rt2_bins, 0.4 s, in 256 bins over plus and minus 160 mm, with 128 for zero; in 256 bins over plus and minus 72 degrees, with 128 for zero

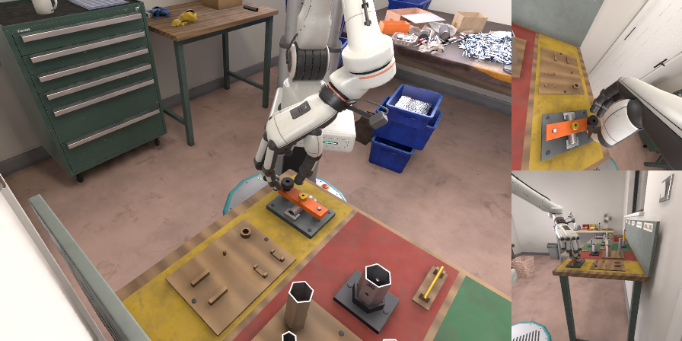R 543 -11 78, -2 0 -100, 30 -95 0, 31, tips 21 40 176, 34 93 178, 9 93 178, -14 57 93, -31 57 83. Base. Camera 1096 -1 556, -76 -12 -64, -17 99 2

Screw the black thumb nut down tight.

0 127 128 125 129 127 187 204 129 127 129 128 124 128 128 123 128 128 128 129 128 128 128 128 128 128
